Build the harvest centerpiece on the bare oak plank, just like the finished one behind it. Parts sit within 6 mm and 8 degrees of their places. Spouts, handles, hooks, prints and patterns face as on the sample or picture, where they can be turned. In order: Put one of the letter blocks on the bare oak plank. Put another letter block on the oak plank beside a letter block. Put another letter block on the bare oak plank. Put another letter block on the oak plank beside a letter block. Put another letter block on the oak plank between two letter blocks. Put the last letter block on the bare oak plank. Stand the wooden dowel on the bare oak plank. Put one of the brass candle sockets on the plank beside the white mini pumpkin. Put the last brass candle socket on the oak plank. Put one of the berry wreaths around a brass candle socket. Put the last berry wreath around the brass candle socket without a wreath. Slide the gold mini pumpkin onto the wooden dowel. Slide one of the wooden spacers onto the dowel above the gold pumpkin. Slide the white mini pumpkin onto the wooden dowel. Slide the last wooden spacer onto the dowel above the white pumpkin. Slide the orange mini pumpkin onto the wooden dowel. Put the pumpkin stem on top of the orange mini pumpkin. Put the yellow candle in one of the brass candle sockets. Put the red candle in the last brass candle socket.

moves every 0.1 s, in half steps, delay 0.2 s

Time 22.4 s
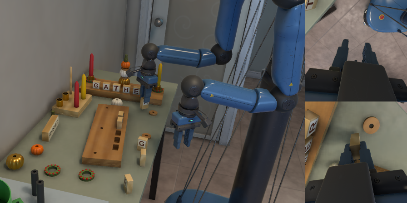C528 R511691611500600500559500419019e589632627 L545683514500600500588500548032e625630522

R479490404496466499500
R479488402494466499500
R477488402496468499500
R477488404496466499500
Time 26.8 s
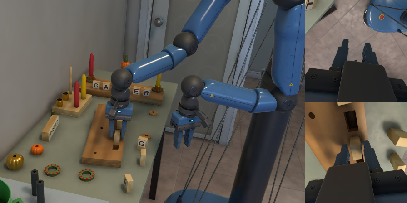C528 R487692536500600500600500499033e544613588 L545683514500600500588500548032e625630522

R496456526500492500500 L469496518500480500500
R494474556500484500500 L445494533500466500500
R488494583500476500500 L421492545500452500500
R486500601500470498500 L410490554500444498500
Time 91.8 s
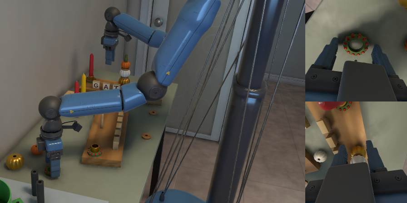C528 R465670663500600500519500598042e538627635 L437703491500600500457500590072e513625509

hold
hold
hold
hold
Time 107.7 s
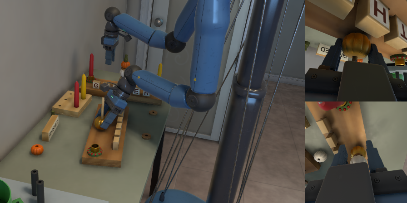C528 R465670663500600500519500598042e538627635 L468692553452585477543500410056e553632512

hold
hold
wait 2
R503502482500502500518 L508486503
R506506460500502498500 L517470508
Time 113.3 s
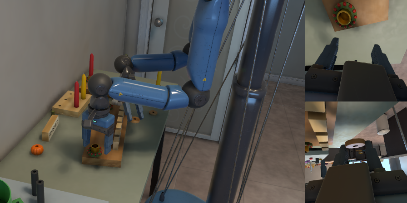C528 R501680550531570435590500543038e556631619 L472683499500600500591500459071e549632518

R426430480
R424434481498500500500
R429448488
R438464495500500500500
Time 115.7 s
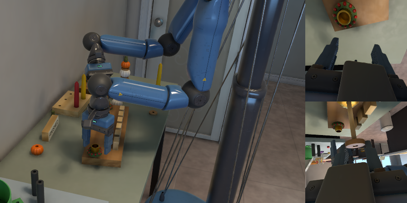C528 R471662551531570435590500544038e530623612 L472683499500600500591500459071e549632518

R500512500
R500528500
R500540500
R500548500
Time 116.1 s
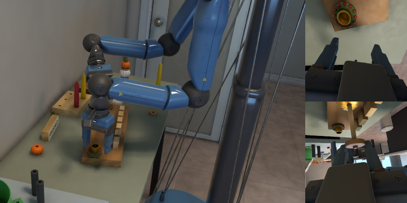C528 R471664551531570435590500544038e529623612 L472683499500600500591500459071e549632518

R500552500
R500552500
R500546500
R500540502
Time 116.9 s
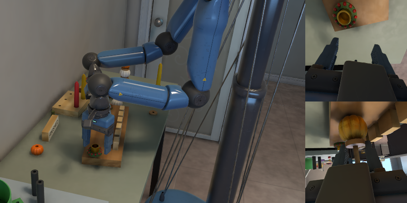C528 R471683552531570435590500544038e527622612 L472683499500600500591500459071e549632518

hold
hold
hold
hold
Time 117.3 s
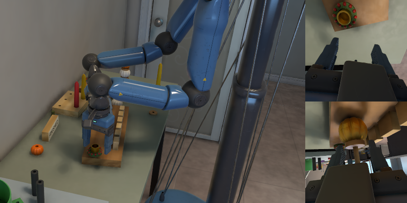C528 R471684552531570436590500544052e527622611 L472683499500600500591500459071e549632518

hold
R496486512500502500520
R490476525
R492478543504508503500
R498484560509514505500
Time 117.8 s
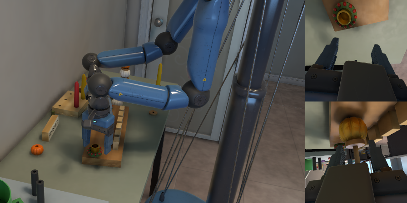C528 R471683552531570436590500543052e527622612 L472683499500600500591500459071e549632518

R508494572513522506500
R515506579518528504500
R517510583520530505500
R514506585520530505500
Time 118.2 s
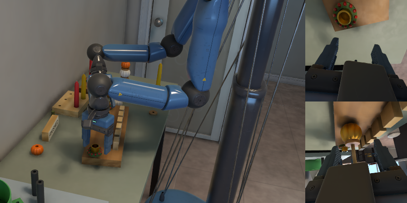C528 R470679565522575438594500533072e535626617 L472683499500600500591500459071e549632518

R514508587520530503500
R514512587520532501500
R516512585522532501500
R518512585522530499500
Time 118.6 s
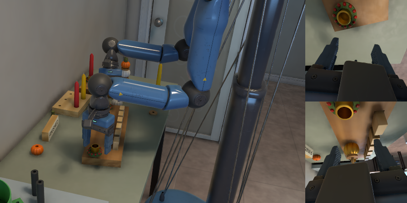C528 R474681584505584446599500510072e550631622 L472683499500600500591500459071e549632518

R518512587520530499500
R516512585521530497500
R515512577519526497500
R513510566515522496500
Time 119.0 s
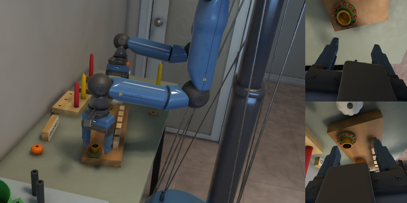C528 R478683604494592460599500486072e561632624 L472683499500600500591500459071e549632518

R510508546511516495500
R506504527508510497500
R502502512
hold
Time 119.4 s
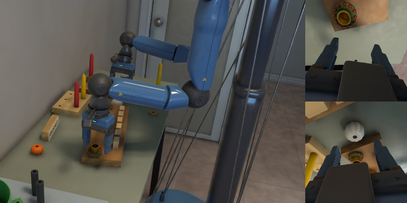C528 R481686618491596472595500469072e565632624 L472683499500600500591500459071e549632518

R500500500
hold
R500502500
R499516496
R497532490
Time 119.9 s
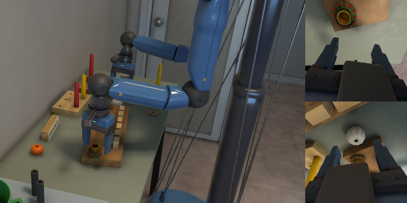C528 R481686620491596474594500467072e565632624 L472683499500600500591500459071e549632518

R494550485
R492562483
R496550487
R499530492500500500474
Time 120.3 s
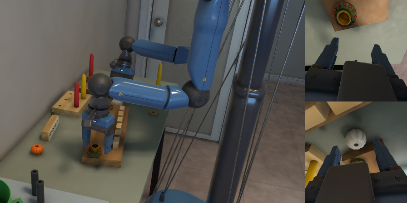C528 R480693618491596474594500467072e565632624 L472683499500600500591500459071e549632518

R499516496
hold
R500502500
hold
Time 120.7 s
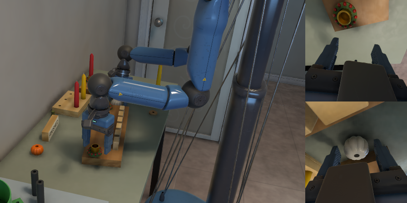C528 R479701615491596474594500467072e563632624 L472683499500600500591500459071e549632518

hold
hold
R502500500500500500493
R502500500500500500504
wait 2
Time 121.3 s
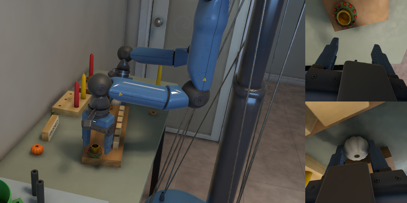C528 R479701615491596474594500467051e563632624 L472683499500600500591500459071e549632518

R500484500
R499464496
R496442483
R497426467502502500500
R496424443
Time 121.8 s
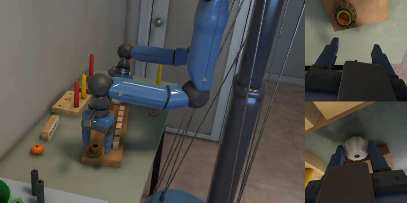C528 R479698615491596474594500467051e564632624 L472683499500600500591500459071e549632518

R495430423
R490434414
R488438411
R487440409
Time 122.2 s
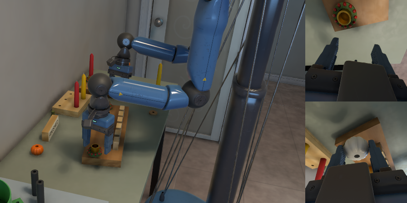C528 R478682603491597476594501466051e563632623 L472683499500600500591500459071e549632518

R487442409
R489442410
R489442410496498499500
R489448420
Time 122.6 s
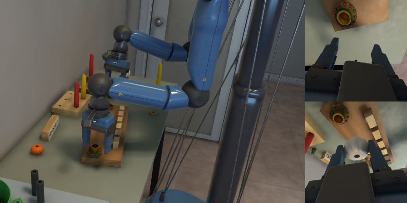C528 R475668584491597476594500466051e555631620 L472683499500600500591500459071e549632518

R491456434
R494470455
R498482473
R498490488
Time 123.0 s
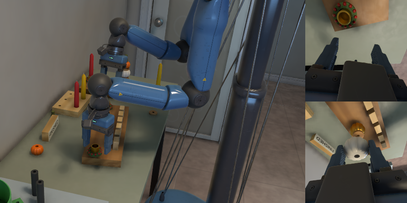C528 R473657566491596474594500467051e546629613 L472683499500600500591500459071e549632518

hold
hold
hold
R498500488
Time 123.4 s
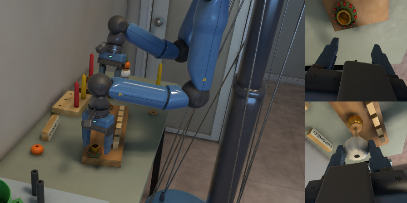C528 R473655562491596474594500467051e543628611 L472683499500600500591500459071e549632518

R493500475
R488502468
R489506466
R493510475
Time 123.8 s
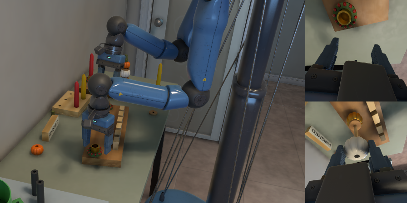C528 R471655558491596474594500467051e542628610 L472683499500600500591500459071e549632518

R498514488
R501516496
R502514500
R502512502
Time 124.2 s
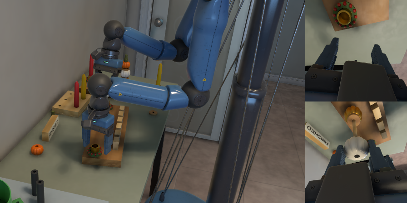C528 R470658554491596474594500467051e540627608 L472683499500600500591500459071e549632518

R500510502
R500506500
hold
hold
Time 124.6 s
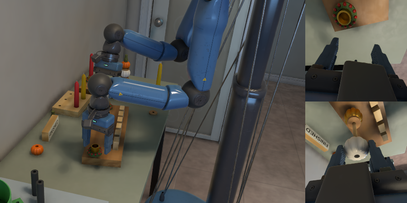C528 R470661554491596474594500467051e541627608 L472683499500600500591500459071e549632518

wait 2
R500514500
R498532500
R500548500
R500554500
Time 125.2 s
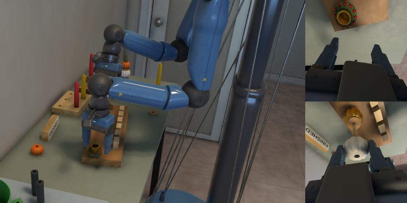C528 R470662554491596474594500467051e541627608 L472683499500600500591500459071e549632518

R500556500
R500552502
R500538502
R500522500500500502514
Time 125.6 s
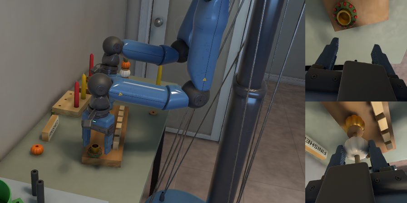C528 R470674554491596474594499467051e543628609 L472683499500600500591500459071e549632518

R500508500
R502502500
hold
hold
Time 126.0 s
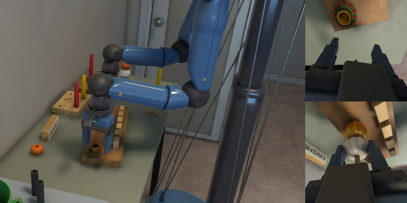C528 R469680554491596474594500467051e544628610 L472683499500600500591500459071e549632518

hold
hold
hold
R501484504
R503468508500500500494
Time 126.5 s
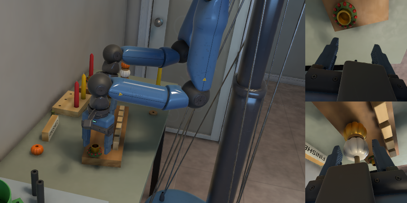C528 R470680554491596474594500467065e544628610 L472683499500600500591500459071e549632518

R506454515
R513450522
R528468534
R542494546
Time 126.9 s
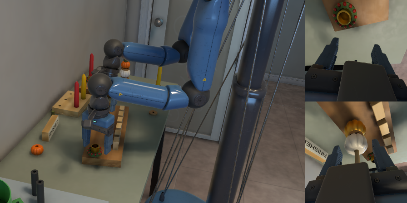C528 R470674556491596474594500467065e545628610 L472683499500600500591500459071e549632518

R555514556
R565526566
R571528573
R571526573
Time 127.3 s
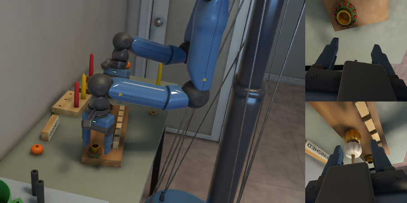C528 R479671565491596474594500467059e554631617 L472683499500600500591500459071e549632518

R569526570
R569528570
R569528570
R569528570
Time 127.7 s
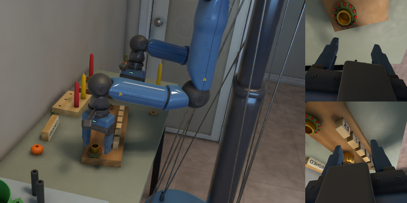C528 R495677581491596474594500467059e574632626 L472683499500600500591500459071e549632518

R571528571
R569526568
R560524561
R550520549
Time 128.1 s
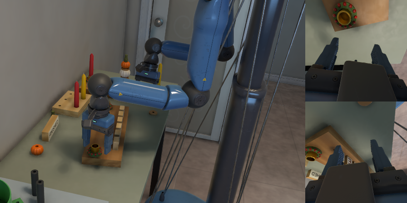C528 R510684597491596473594500467059e594628629 L472683499500600500591500459071e549632518

R534514533
R519508521
R509504509
R504500503
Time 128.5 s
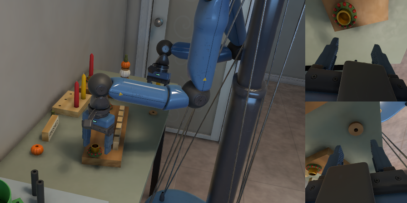C528 R522688608490596473594500467059e607624623 L472683499500600500591500459071e549632518

hold
hold
R496516497
R495534493
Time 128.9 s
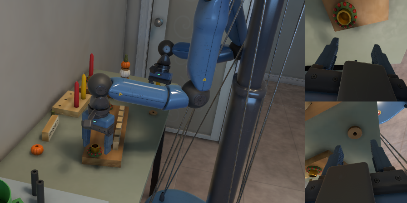C528 R523688609491596474594500467059e608623622 L472683499500600500591500459071e549632518

R494552487
R492562485500502500500
R494550487
R497530492500500500472
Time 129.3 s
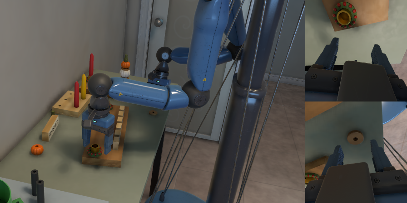C528 R522697607491596474594500467059e606624624 L472683499500600500591500459071e549632518

R499514496
R500506498
hold
hold
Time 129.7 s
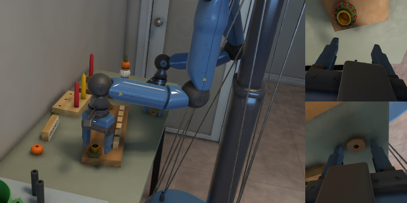C528 R521704606491596474594500467059e603625626 L472683499500600500591500459071e549632518

hold
hold
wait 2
R500484498500500500490
R497466495
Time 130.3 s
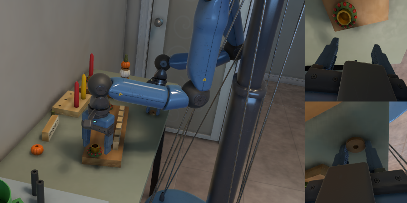C528 R521704606491596474594500467038e603625626 L472683499500600500591500459071e549632518

R484452486
R470444471
R450444455
R436446440
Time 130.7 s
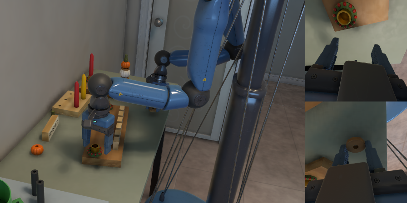C528 R520697604491596474594500467038e603625627 L472683499500600500591500459071e549632518

R430446436
R432444438500500500500
R434444438
R432444436
